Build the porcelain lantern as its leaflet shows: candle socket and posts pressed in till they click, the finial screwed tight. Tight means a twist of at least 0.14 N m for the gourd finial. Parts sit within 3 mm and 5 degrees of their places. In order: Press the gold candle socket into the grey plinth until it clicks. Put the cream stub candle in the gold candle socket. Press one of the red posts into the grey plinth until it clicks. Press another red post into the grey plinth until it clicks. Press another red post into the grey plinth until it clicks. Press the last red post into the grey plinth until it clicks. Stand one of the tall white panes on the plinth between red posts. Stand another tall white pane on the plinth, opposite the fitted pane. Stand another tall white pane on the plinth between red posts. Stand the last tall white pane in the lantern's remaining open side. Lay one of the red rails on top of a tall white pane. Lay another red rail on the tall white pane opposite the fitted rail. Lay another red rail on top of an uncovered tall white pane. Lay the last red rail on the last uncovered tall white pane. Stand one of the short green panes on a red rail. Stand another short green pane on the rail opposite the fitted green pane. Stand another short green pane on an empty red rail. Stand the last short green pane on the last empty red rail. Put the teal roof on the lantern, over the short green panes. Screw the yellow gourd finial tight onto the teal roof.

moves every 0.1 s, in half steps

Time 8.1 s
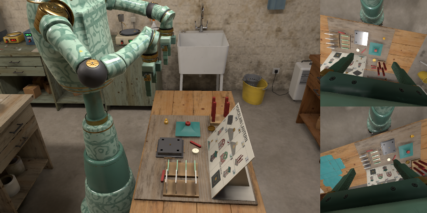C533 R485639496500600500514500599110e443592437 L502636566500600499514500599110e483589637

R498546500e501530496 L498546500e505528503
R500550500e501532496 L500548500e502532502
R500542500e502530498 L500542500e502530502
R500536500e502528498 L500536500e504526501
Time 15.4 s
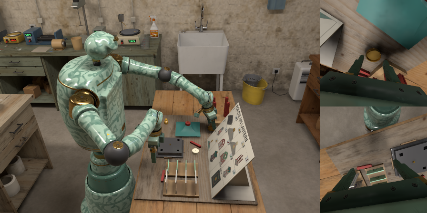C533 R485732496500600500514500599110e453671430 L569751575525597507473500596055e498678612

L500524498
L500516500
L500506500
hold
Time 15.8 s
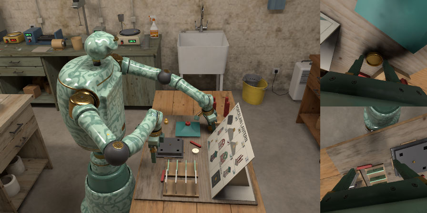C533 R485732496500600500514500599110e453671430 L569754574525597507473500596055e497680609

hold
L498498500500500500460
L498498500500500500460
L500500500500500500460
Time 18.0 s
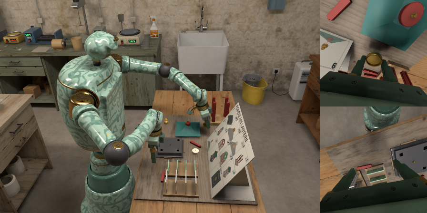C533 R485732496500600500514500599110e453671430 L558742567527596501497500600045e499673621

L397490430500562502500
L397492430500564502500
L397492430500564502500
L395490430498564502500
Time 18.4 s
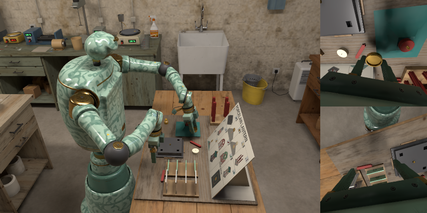C533 R485732496500600500514500599110e453671430 L536740552524596489543500590045e498674625

L393490429498564502500
L395490430500562500500
L398492432500562500500
L405494436500558502500
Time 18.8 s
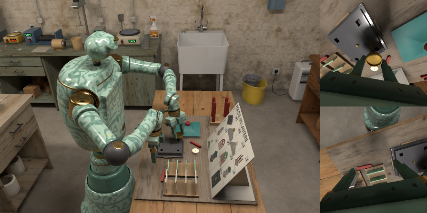C533 R485732496500600500514500599110e453671430 L516739538518596480576500565045e498675620

L433506456500540502500
L465518478498520500500
L486514492498508500500
L496506499
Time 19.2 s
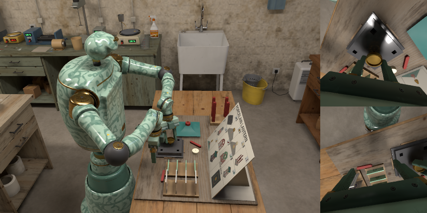C533 R485732496500600500514500599110e453671430 L504741530511596476590500544045e498678616

hold
hold
hold
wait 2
L498500500
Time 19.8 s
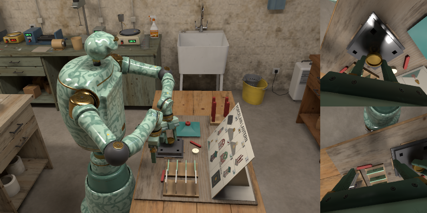C533 R485732496500600500514500599110e453671430 L504741530511596476590500544045e498678616

L498504500
L498508500
L496510501
L496508501
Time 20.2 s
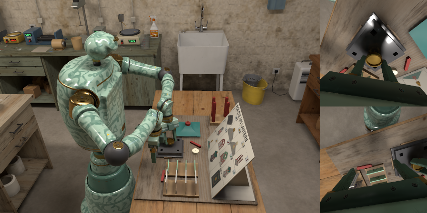C533 R485732496500600500514500599110e453671430 L503743530511596476590500544045e498679616

L498508500
L500508502
L500508502
L498508500
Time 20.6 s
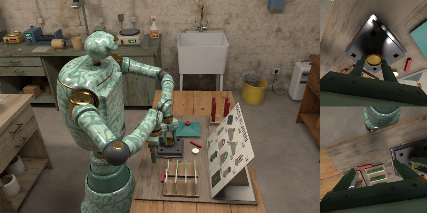C533 R485732496500600500514500599110e453671430 L503745531511596476590500544045e497680616

L500510500
L500512500
L500516500
L500518500
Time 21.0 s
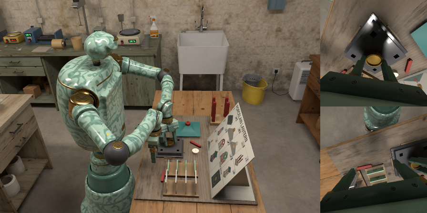C533 R484731496500600500514500599110e453671430 L503746531511596476590500544045e497681616

L500520500
L500518500
hold
hold
L500506500
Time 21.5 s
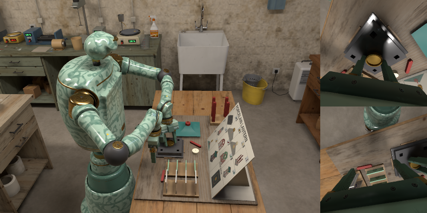C533 R484732496500600500514500599110e453671430 L503746531512596476590500544045e497682616

L500498500
L498496500
hold
hold
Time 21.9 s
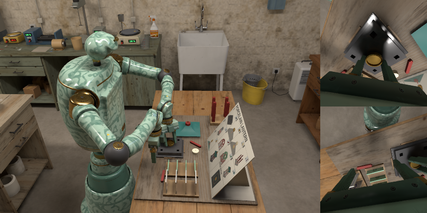C533 R485732496500600500514500599110e453671430 L503746531511596476590500544045e497681615

L500496500500500500517
hold
hold
hold
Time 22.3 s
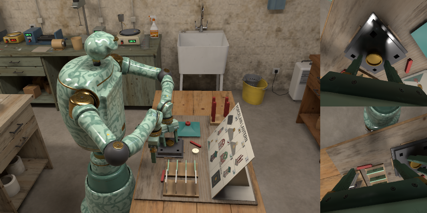C533 R485732496500600500514500599110e453671430 L503746531511596476590500544062e497681615

R511502506500496500495 L498488502
R532506516500490500500 L498470502
R557512530500482500488 L500456522502500500500
R583518543500472500500 L500450557504500501497
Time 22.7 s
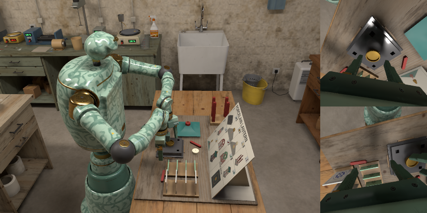C533 R494734500499600501504500600093e458672435 L503739534512597477590500544062e498677618

R599520553500468500489 L502454585505500503500
R604522556500466498500 L502460599507500505500
R604522556500466498488 L501462604509500504496
R606522553500466498500 L501462606509500504500
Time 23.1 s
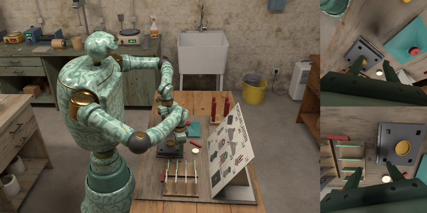C533 R517739512498600500478499598070e471677453 L504730555509598481590500544055e496669635

R606522553500466498489 L502462608507500505500
R603524552499466496500 L504464607509500504500
R579528542499474496500 L501464606509500504495
R543536524501486496500 L501462606509500504500
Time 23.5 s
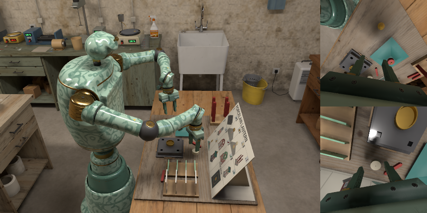C533 R536745522498600500458499591059e479680477 L505722578507599486590500544050e488662655

R518530509501494496500 L501462606509500504500
R506516501 L502462606509500504500
L501462606509500504495
L502462608509500504500
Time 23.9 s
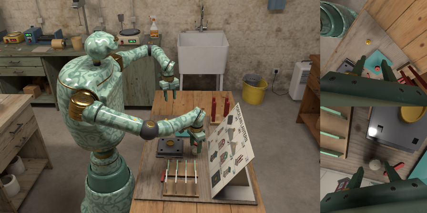C533 R537748523500600500457500590059e479682481 L505713601505600492590500544045e474656670

L502464608507500505500
L501464606507500505500
L501462604509500504496
L503464601509500504500
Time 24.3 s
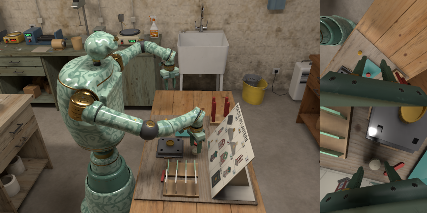C533 R537748523500600500457500590059e479683481 L506705624502600497590500544041e459654680

L502470587507500505500
L502478563507500503500
L501488536
L499494516
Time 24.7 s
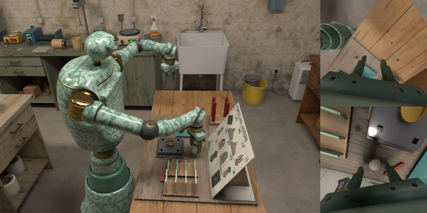C533 R537748523500600500457500590059e479683481 L506701635500600500590500543041e452654684

hold
hold
hold
R501512504500500500488
R501524508
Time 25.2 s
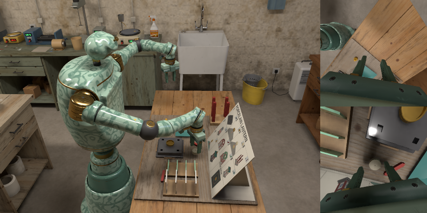C533 R537749523500600500457500590048e479683482 L506701636500600500590500543041e452654684

R501526506
R500522502
R498512500
R498504500
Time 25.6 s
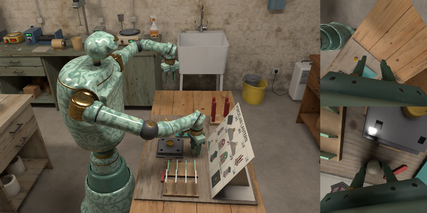C533 R537754524500600500457500590047e478685484 L506701636500600500590500543041e452654684

hold
R500500500
R500500500500500500460
R500500500500500500460
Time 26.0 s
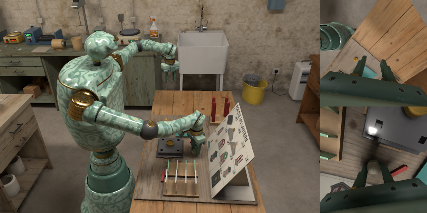C533 R538754524500600500457500590036e478685484 L506701636500600500590500543041e452654684

R500498500500500500463
hold
hold
R498500498
hold
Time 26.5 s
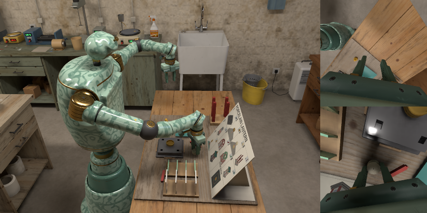C533 R538754524500600500457500590036e478685484 L506701636500600500590500543041e452654684

hold
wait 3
R500476500
R494452503500498500500
R465442511500490500500
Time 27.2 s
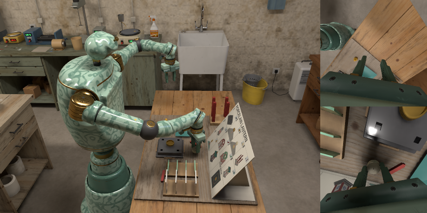C533 R537749524500600500456500590036e479683482 L506701636500600500590500543041e452654684

R432440517500482500500
R406452522500474502500
R393464526501470504500
R391472529499468504500
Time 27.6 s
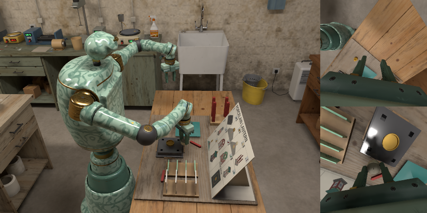C533 R519739529501600500441500581036e477681469 L506701636500600500590500543041e452654684

R399478527498470502500
R428496520500480502500
R459512510500488502500
R480514504
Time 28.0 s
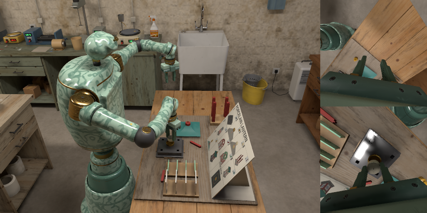C533 R504737533501600500429500571036e476681466 L506701636500600500590500543041e452654684

hold
hold
hold
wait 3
R500508500
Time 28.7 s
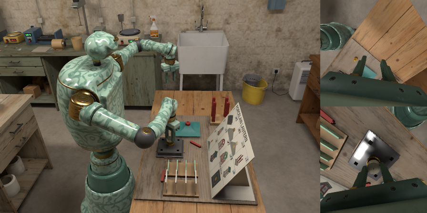C533 R503738533500600500428500570036e475681466 L506701636500600500590500543041e452654684

R500518500
R500520500
R500516500
R498514500
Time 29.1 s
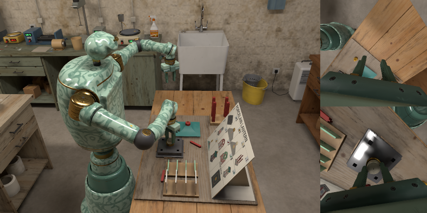C533 R503742533500600500428500570036e475684466 L506701636500600500590500543041e452654684

R498510498
R500506498
R500502500
hold
hold
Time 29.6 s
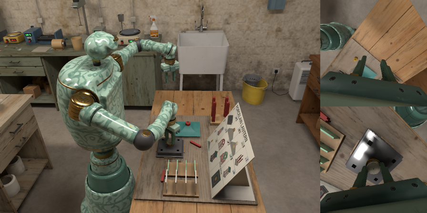C533 R503744533500600500428500570036e474685466 L506701636500600500590500543041e452654684

R500500500
R500498500500500500518
hold
hold
hold
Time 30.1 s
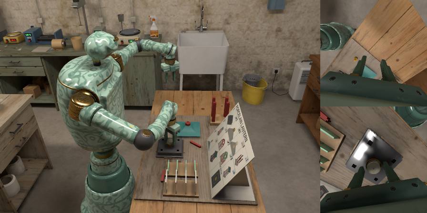C533 R503743533500600500428500570054e474684466 L506701636500600500590500543041e452654684

R498496500 L502500498500498500500
R498480498 L518502486498492498500
R499460492 L536502473496484499500
R491452463 L561504456495472497500
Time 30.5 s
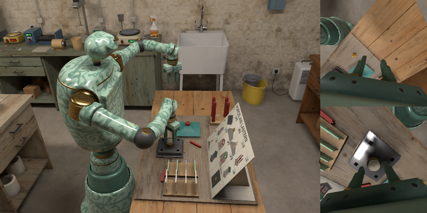C533 R502738532500600500428500570054e475681465 L512702632501600498586500551041e456654682

R481452430500500500497 L581508442493464495500e568488463
R475456409 L589508434492460491500
R473460401 L593506434492458489500
R471462402 L594506436492456489500
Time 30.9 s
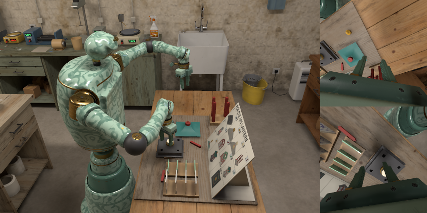C533 R497728512501600501428500570051e468674448 L532704618507600494566500575041e472652672

R471460402498500502496e440476418 L596506435492456489500
R471460400 L595508433494456489500
R471462400 L594508436496458489500
R471460398 L596506435495458487500
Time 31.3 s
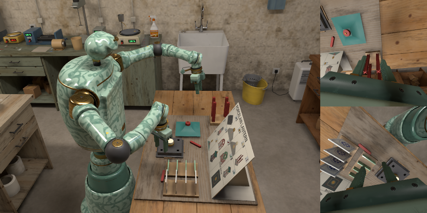C533 R491720491501600500428500570047e454668431 L553706604515599494539500592041e487652656

R471460400498500502497 L594506438495458487500
R471460400 L593510440495456487500
R473462401 L583514446498460488500
R473462399 L554522463500474490500
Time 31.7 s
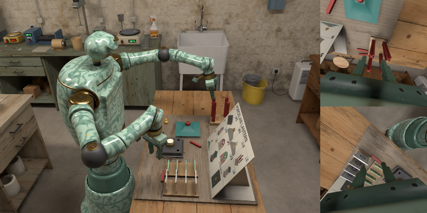C533 R485711469500600500428500570044e436662419 L571709591524597497510500600041e497654635

R471460400500500500496 L525528483
R470460404 L508520499499498496500
R473464411
R480474428498500502500 L500500502
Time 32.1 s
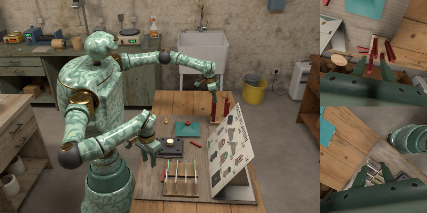C533 R480703449500600501428500570040e418658414 L573712590526597498508500600041e498656631

R487482452
R494490477 L500500500
hold
hold
hold
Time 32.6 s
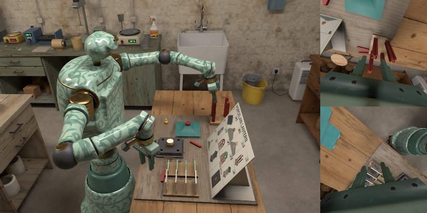C533 R479702445500600500428500570040e414657414 L573712590526597498508500600041e498656631

L498514500500500500487
L498530502500500500486
L500538502
L502538502
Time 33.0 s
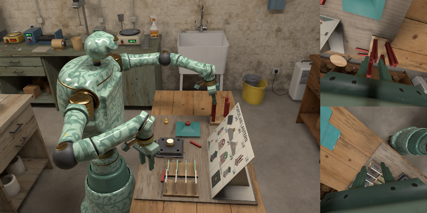C533 R479702445500600500428500570040e414657414 L573717590526597498508500600027e498659631

L502532500
L500526500
L500514500
L500506500
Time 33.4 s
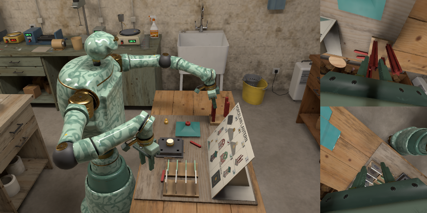C533 R479702445500600500428500570040e414657414 L574724590526597498508500600027e498662630

hold
hold
L500498500500500500473
hold
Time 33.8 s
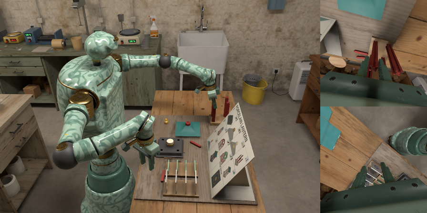C533 R479702445500600500428500570040e414657414 L574724590526597498508500600017e499662630

hold
hold
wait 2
L498482500
L498460500e501474504
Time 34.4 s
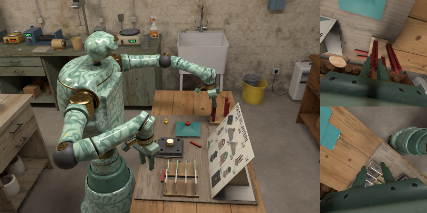C533 R479702445499600500428500570040e414657414 L574721590526597498508500600018e499662630

L493440497e501462506
L484432489
L457450465
L432474442
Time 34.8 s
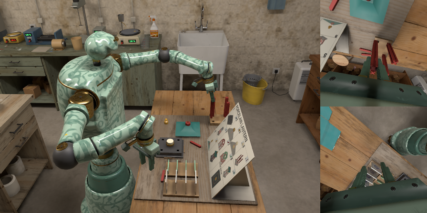C533 R479702445499600500428499570040e414657414 L567710585526597498508500600018e498654633

L418490432
L413498429
L413500429
L413500429
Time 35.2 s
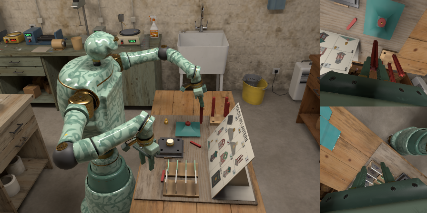C533 R479702445499600500428499570040e414657414 L549709570526597498508500600018e498650634

L413500429
L413500427
L413498427
L415500428
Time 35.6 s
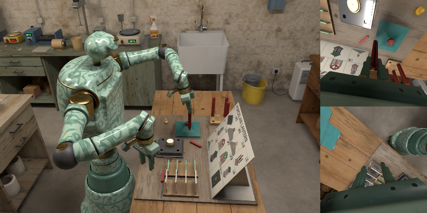C533 R479702445499600500428500570040e414657414 L530709554526597498508500600018e499646626

L416500430
L423502437
L447512457
L474520479
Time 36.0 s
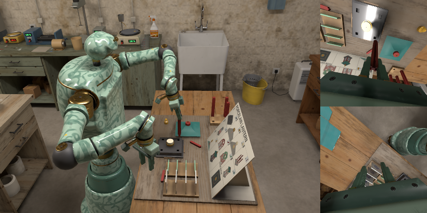C533 R479702444500600500428500570040e414657414 L517711543526597498507500600018e500643616

L490516492
L498506498
hold
hold
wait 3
